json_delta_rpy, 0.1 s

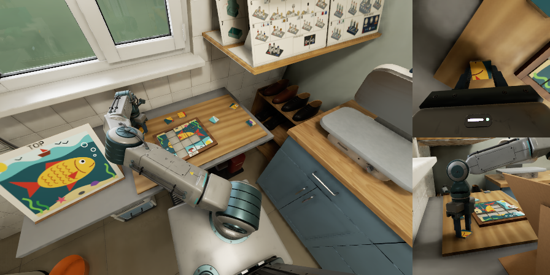R 665 284 869, 0 0 -100, -60 -80 0, 47. Camera -6 124 1537, 57 -21 -79, -35 -94 0

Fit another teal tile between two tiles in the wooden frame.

{"arm": {"position": {"x": -0.2, "y": -0.4, "z": 7.3}, "rotation": {"roll": 0.0, "pitch": 0.0, "yaw": 0.2}, "grip": 0.34}}
